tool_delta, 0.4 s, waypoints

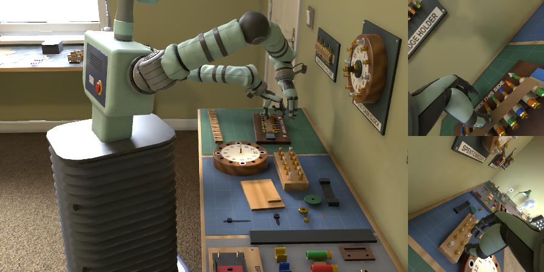R 292 580 1416, 4 100 0, 5 0 -100, 22, tips 12 22 105, 18 57 106, 4 57 106. L 282 692 1666, 12 99 0, -99 12 4, 30, tips 13 -10 104, 13 -68 105, 5 -36 62. Base. Camera 753, 0 42 91, 100 1 0

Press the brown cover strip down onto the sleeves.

R462499498500500500523t500488500i500511500m500512500 L487506424500500500501t500499500i500500500m500500500 B500500500
